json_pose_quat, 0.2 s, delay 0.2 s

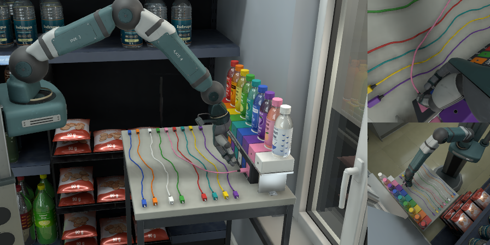R 605 -328 66, 18 -71 -68, 22 70 -68, 7, tips 19 32 124, 16 64 125, 7 45 63. Base. Camera -174 -1384 752, 45 80 -39, 87 -48 1
{"arm": {"position": [0.605, -0.328, 0.066], "rotation": [0.125, 0.067, 0.914, -0.379], "gripper": 0.007, "thumb": [0.019, 0.032, 0.124], "index": [0.016, 0.064, 0.125], "middle": [0.007, 0.045, 0.063]}, "base": [0.000, 0.000, 0.000]}

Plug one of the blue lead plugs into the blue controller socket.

{"arm": {"position": [0.534, -0.326, 0.081], "rotation": [0.127, 0.218, 0.892, -0.375], "gripper": 0.009, "thumb": [0.015, 0.029, 0.124], "middle": [0.007, 0.043, 0.072]}, "base": [0.000, 0.000, -0.001]}
